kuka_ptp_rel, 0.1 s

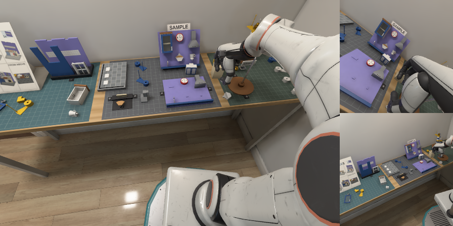R joints 11 -10 120 13 44 -50, 554 -16 108, 0 0 -100, 97 23 0, 26, tips 24 34 155, 24 99 156, 9 62 105, -14 57 94, -30 55 85. Torso joints 327. Base. Camera 12 162 581, 56 5 -83, 9 -100 0

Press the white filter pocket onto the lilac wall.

PTP_REL {A1 3.09, A2 0.20, A3 0.90, A4 2.49, A5 0.43, A6 -4.94}
GRIP(25.5)
